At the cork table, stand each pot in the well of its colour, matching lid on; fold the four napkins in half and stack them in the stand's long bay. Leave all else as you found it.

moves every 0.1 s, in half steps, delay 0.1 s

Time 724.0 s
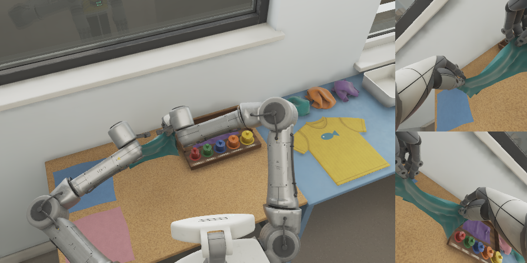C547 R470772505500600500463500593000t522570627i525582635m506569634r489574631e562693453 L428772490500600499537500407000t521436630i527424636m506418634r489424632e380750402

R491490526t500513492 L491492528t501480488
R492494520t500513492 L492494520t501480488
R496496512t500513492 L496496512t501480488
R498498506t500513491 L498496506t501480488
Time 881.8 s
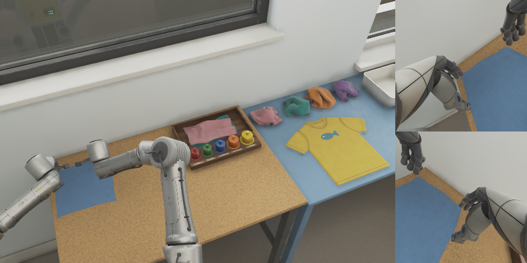C547 R392807496500600500463500593075t511505634i525596635m506596635r489597631e477720437 L349806481501600499537499407075t511495634i525404635m506403635r488403632e317772379

R504546494496500498500 L500546496496500498500
R504550494496500498500 L502548496496500498500
R502548496496500500500 L502548496496500498500
R502542496496500500500 L500540496496500500500
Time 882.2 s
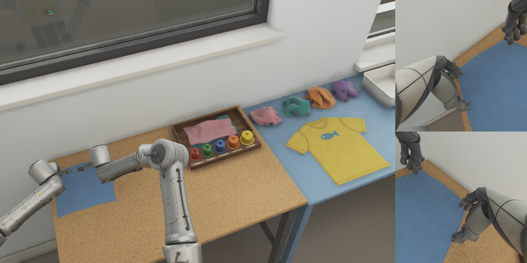C547 R392817496502600496463504593075t511505634i525596635m506596635r489597631e475725439 L349817480502600496537495407075t511495634i525404635m506403635r488403632e318777379

R504532496e486522504 L500532496
R504522496e486516502 L502522496498500498500e506510502
R502514496500500500500e490516502 L502514496e506502504
Re492512502 L500504498
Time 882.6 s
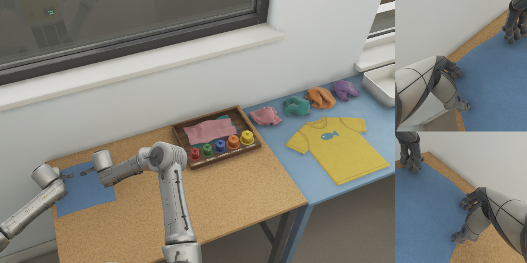C547 R393824495502600494463506593075t511505634i525596635m506596635r489597631e474729440 L350824480503600493537493407075t511495634i525404635m506403635r488403632e318781378

L500500498
hold
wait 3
L500500498
R502500498 L500502498
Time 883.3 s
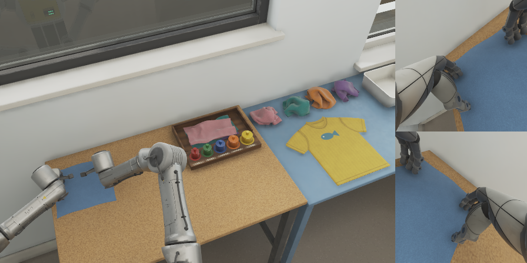C547 R393825495502600494463506593075t511505634i525596635m506596635r489597631e473730440 L349825480503600493537493407075t511495634i525404635m506403635r488403632e318781378

L502502498
R500500498 L502502498
L502502498
R502500498 L502504498
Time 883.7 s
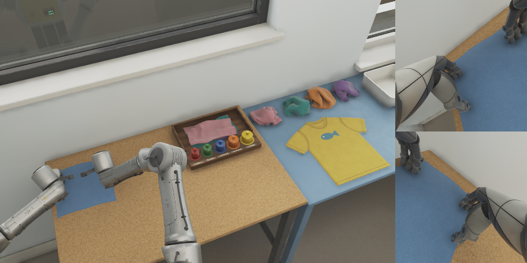C547 R393826495502600494463506593075t511505634i525596635m506596635r489597631e473730440 L349826480503600493537493407075t511495634i525404635m506403635r488403632e318781378

R502500498
L500502498m501500501
R502500498
R502500496 L502502496
R502500494 L504504494
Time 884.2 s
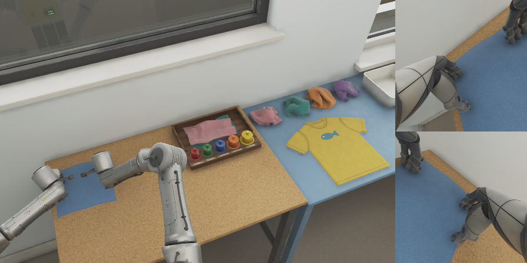C547 R393826495502600494463506593075t511505634i525596635m506596635r489597631e473731441 L349826480503600494537493407075t511495634i525404635m506404635r488403632e318781378

R502500494 L504502492
R504500492 L504502490
R504500490 L506504490
R504500488 L506504488
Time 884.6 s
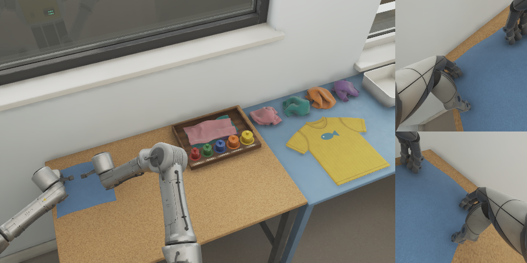C547 R393826494502600494463506593075t511505634i525596635m506597635r489597631e474731441 L350826479503600494537494407076t511495634i525404635m507401635r488403632e318782378

R506502488 L506504486
R506502488 L506502486m500505501
R506502488 L506504488
R506502490m500497500 L506504488m500506501
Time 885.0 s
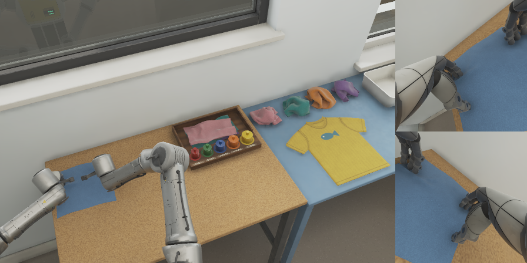C547 R394826492502600495463505593076t511505634i525596635m506599635r489597631e475730441 L351826477503600494537494407076t511495634i525404635m507400636r488403632e317782377

R506502490 L506504486m500506500
R506502488m500496501 L506504486m500507500
R506502488498500498500 L504504488
R506502488 L504504488
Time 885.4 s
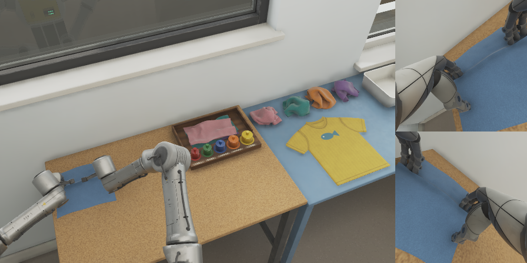C547 R395826490502600495463505593076t511505634i525596635m506599635r489597631e477730441 L351826475503600495537494407075t511495634i525404635m507403636r488403632e316783376

R504504488m500495500 L504504488m499505500
R504504490 L504504488
R504504490m500494500 L504504490
hold
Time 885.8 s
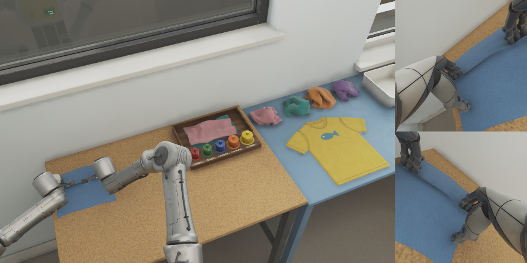C547 R395826488502600495463506593076t511505634i525596635m506598635r489597631e477729441 L352826473503600494537494407075t511495634i525404635m507404635r488403632e315783375

R504502494 L504504494
Rm500495500
Lm500503500
hold
Rm500497500
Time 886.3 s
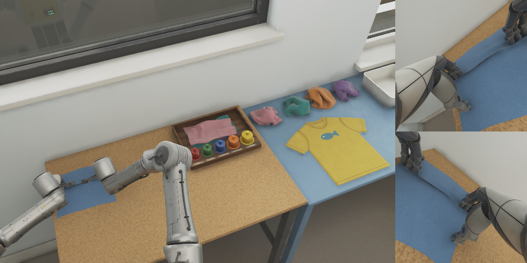C547 R395826488502600495463506593074t511505634i525596635m507595635r489597631e478729441 L352826473503600494537494407075t511495634i525404635m506404635r488403632e315783374

hold
R502500498500500500500m500498500 L502504498500500500500m500502500
R500500498502500502500 L502502498502500502500
R500496500504500504500m500499500 L502498498504500502500
R500492504508500504500 L500496500506500504500
R500494504510500504500m500502500 L500496504508500504500m500499500
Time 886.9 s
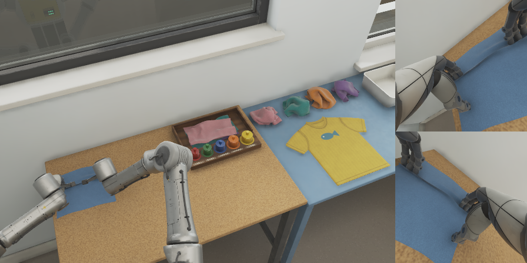C547 R395826488501600496463504593074t511505634i525596635m507594635r489597631e479730441 L352826473502600496537496407074t511495634i525404635m506406635r488403632e314784374

R500498504510500504500m500503500 L500498504510500504500m500498500
R500500504510500504500 L500500504510500504500
R498500502508500504500 L498500502510500504500m500498500
R498500500506500504500 L498498502508500504500m500499500
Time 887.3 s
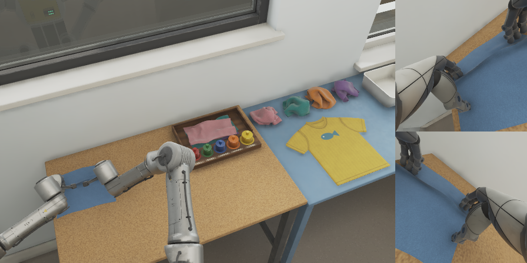C547 R395826490499600504463496593075t511505634i525596635m507596635r489597631e481732442 L352826474499600503537503407075t511495634i525404635m506404635r488403632e314785373

R500500500504500502500
L500500498502500500500
hold
hold
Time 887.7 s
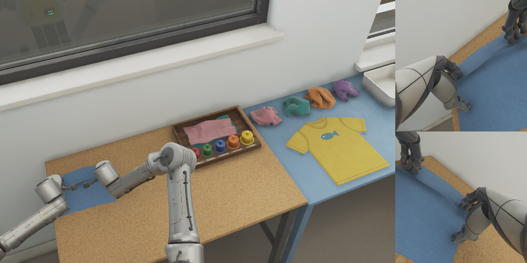C547 R395826490497600507463492593075t511505634i525596635m507596635r489597631e481733442 L351826475497600507537507407075t511495634i525404635m506403635r488403632e314786372

hold
hold
hold
L500500500
hold
L500500498
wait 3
R500500498
R500502498 L500502498t500499499
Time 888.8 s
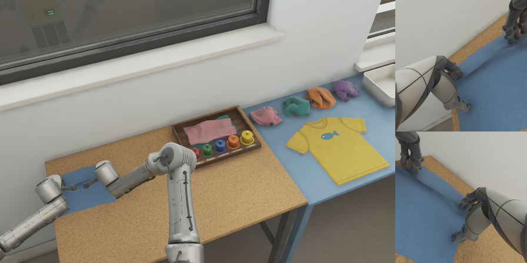C547 R395826490497600507463493593075t511505634i525596635m507596635r489597631e481733442 L351826475497600507537507408075t511495634i525404635m506403635r488403632e314786372

R500502500
R500504498
hold
R502502498t500501500
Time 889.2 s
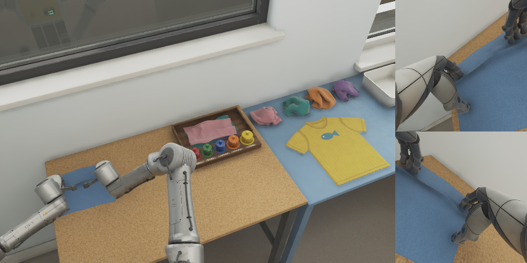C547 R394826490497600507463493593075t511505634i525596635m507596635r489597631e481734442 L351826475497600507537507408075t511495633i525404635m506403635r488403632e314786372

L500502500
R500500500 Lt500499501
hold
R500500502502500502500 L498502502t500498501
R500500502
R498500504 L498502504
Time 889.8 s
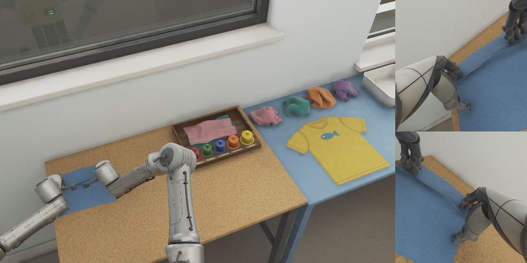C547 R394826490497600507463493593076t511504634i525596635m507596635r489597631e481734442 L351826475498600506537507408076t511496634i525404635m506403635r488403632e314786372

R498500508 L496502506
R498502508t500503500 L496502508t501495500
R496500508 L496502508
R496500508 L498502508
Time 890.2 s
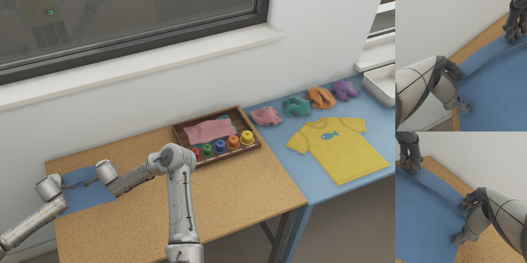C547 R394826492497600507463492593077t511503634i525596635m507596635r489597631e481734442 L350826476497600506537507408078t511498634i525404635m506403635r488403632e315786373

R496502508t501504500 L498502508t501493501
R498502508 L498502510t501492501
R498500508 L496502510t501491501
R498500510t501504500 L496502510
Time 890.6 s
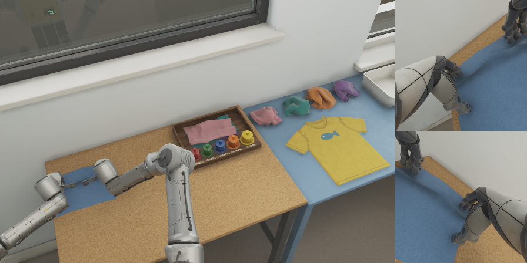C547 R393826494497600507463492593076t511504633i525596635m507596635r489597631e480735442 L350827478497600506537507407078t511498634i525404635m506403635r488403632e315786374

R498502510 L496502510t502490500
R498502508 L496502508
R498502508t501504501 L496502508t502490500
R498502508 L498502510t501492501
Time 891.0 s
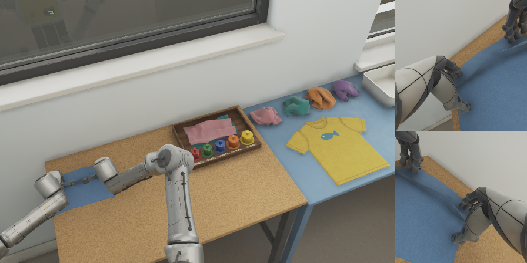C547 R392827496497600507463492593075t511505633i525596635m507596635r489597631e479736443 L349827480498600506537506407075t511495634i525404635m506403635r488403632e316786375

R498500508 L498502510
R498502508 L498502508
R498502506 L498502506
R498502504 L498502506
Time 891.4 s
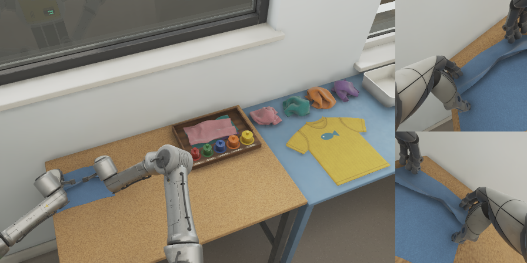C547 R392826498497600507463493593075t511505634i525596635m507596635r489597631e478736443 L348826482498600506537506407075t511494634i525404635m506403635r488403632e317785376

hold
L500502502t501494500
Rt501505500
hold
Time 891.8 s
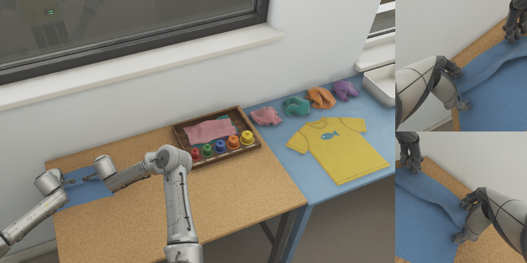C547 R392826498497600507463493593075t511505634i525596635m507596635r489597631e477736443 L348826483497600506537507407073t511493634i525404635m506403635r488403632e318785376

Lt501495500
Lt501496500
hold
R500500502 L500502502
Lt501497500
R498502504 L498502504
R498502504 L498502506
R498502506 L498502508
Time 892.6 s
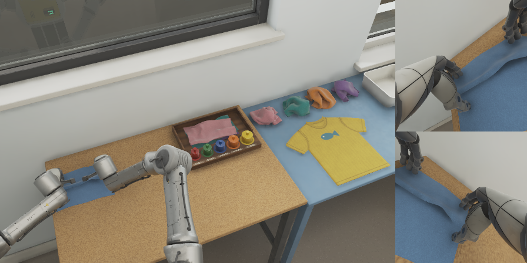C547 R391826499497600507463492593074t511506634i525596635m507596635r489597631e477736443 L348826483497600506537507407075t511494634i525404635m506403635r488403632e318785376

R498502508 L498502508
R498500508t500503501 L496502508
R498500508 L496502508
R498502508 L496502510
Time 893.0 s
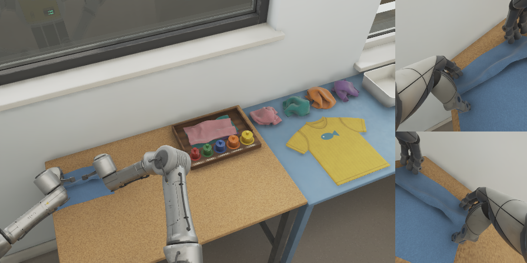C547 R391826500497600507463493593074t511506634i525596635m507596635r489597631e476737443 L347826485497600506537507407075t511495634i525404635m506403635r488403632e319785377

R498502508 L498502510
R498502508t501505500 L498502510t501494501
R498502508 L498502510
R496502508 L496502510
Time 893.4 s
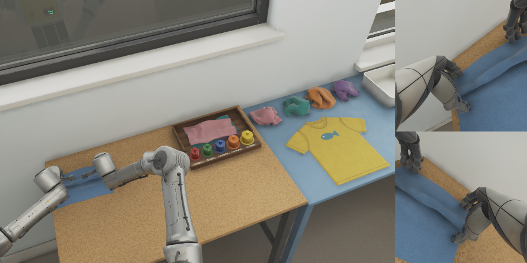C547 R390826502497600507463493593076t511504634i525596635m507596635r489597631e475737443 L347826487497600506537507407076t511496634i525404635m506403635r488403632e320785378

R496502508t501505500 L496502508
R496500508502500500500 L498502508t501492500
R498500508t501506500 L498502508t501492500
R498500506 L498500506t501492500
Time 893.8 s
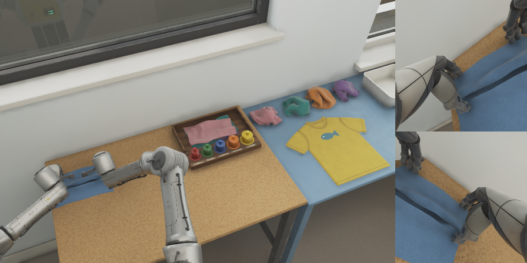C547 R390826504497600507463493593075t511505634i525596635m507596635r489597631e474738443 L346826488497600506537506407076t511496634i525404635m506403635r488403632e321784380

L498500504
R500502502 L500502504
L500502502
hold
